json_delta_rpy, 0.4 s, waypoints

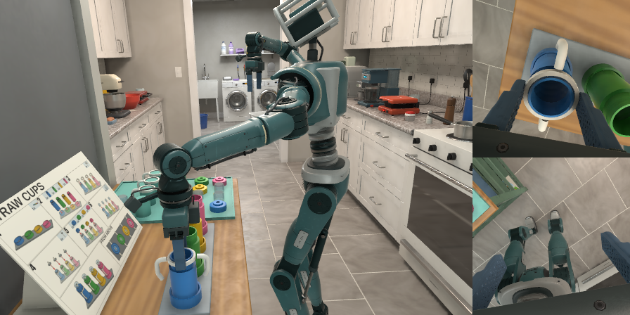R 316 -156 371, 0 0 -100, 0 -100 0, 110. L 149 779 121, 0 0 -100, 48 -88 0, 59. Base. Camera -205 1281 522, 38 -87 -30, -92 -39 -3

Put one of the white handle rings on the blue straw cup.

{"right": {"position": {"x": 0.0, "y": -0.1, "z": 0.0}}, "left": {"position": {"x": 0.0, "y": 0.1, "z": -10.7}, "grip": 0.40}}
